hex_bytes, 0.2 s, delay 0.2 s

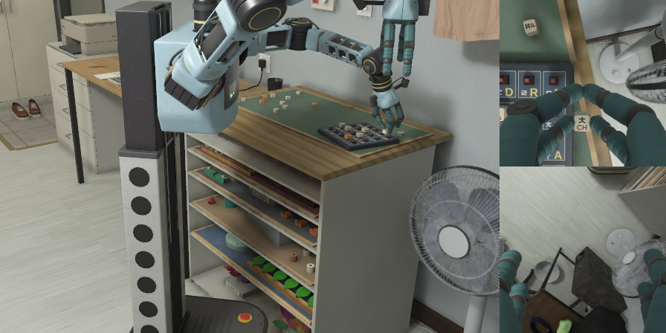R 291 239 1115, 0 100 0, 15 0 99, 112, tips 19 -66 131, 19 66 131, -19 66 131, -19 -66 131. L 445 556 1658, 32 94 14, 41 0 -91, 0, tips 19 7 131, 19 -7 130, -19 -16 132, -19 14 132. Base. Camera 636, 0 39 92, 100 -1 0

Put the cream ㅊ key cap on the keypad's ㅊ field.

8008008008008008000008008008008008008008008008008008008007DD79987B800800800FFF800800800800800800800800800800800800800800800
